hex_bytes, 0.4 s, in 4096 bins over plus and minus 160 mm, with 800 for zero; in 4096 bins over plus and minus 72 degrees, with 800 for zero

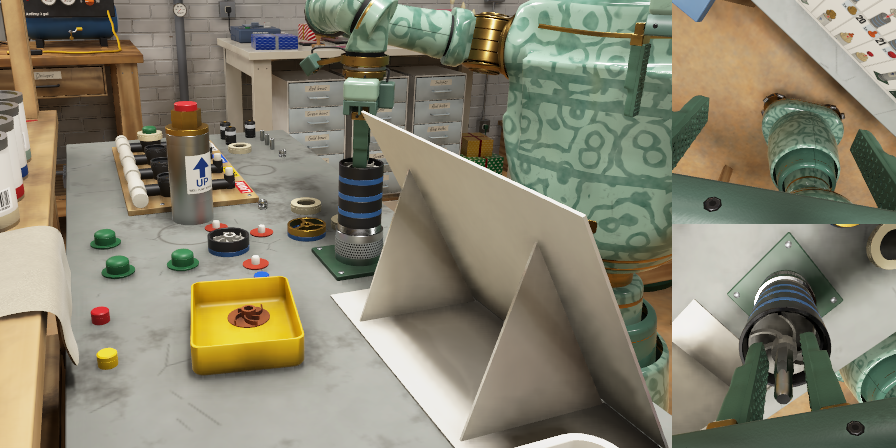R 42 257 961, -1 100 -1, 14 1 99, 26. L 366 125 658, 0 100 0, -76 0 65, 110. Base. Camera 430, 1 36 93, 100 -1 0

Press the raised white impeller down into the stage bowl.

80080487A800800800C36800800800800800800000800800800
